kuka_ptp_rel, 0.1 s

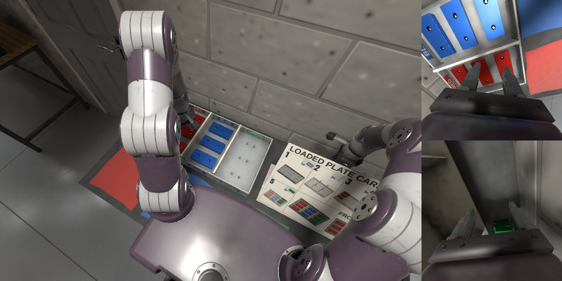R joints 10 42 29 74 1 36 86, 509 -265 96, 0 1 -100, 99 -12 0, 74. L joints 29 25 19 119 1 17 30, 340 342 146, 1 0 -100, -86 50 -1, 50. Torso joints 779. Base. Camera 2 33 819, 44 24 -86, 48 -88 0

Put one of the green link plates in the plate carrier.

R: PTP_REL {A1 2.18, A2 0.57, A3 -0.24, A4 -0.64, A5 -0.19, A6 -0.02, A7 -1.39}
